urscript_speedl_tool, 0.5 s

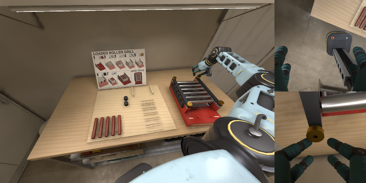R 474 421 613, 1 90 44, -100 0 3, 25, tips 19 -22 131, 19 20 131, -19 22 131, -19 -21 131. L -440 171 19, 0 100 0, 88 0 47, 112, tips 19 66 131, 19 -66 131, -19 -66 131, -19 66 131. Base. Head -28 46. Camera 559, 0 72 69, 100 0 0

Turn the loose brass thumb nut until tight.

speedl(in_tool([0.055, -0.048, -0.030, 0.00, 0.00, 0.00]), a=5) # right
rq_move(198) # right
set_thumb([0.000, 0.006, -0.002]) # right
set_index([0.000, 0.007, 0.002]) # right
set_middle([0.000, 0.000, 0.000]) # right
set_ring([0.000, 0.000, 0.000]) # right
speedl(in_tool([-0.003, -0.003, 0.000, 0.00, 0.00, 0.00]), a=5) # left
rq_move(0) # left
set_thumb([0.000, 0.000, 0.000]) # left
set_index([0.000, 0.000, 0.000]) # left
set_middle([0.000, 0.000, 0.000]) # left
set_ring([0.000, 0.000, 0.000]) # left
set_base([0.000, -0.001, -0.001])
set_head([0.00, 0.00])
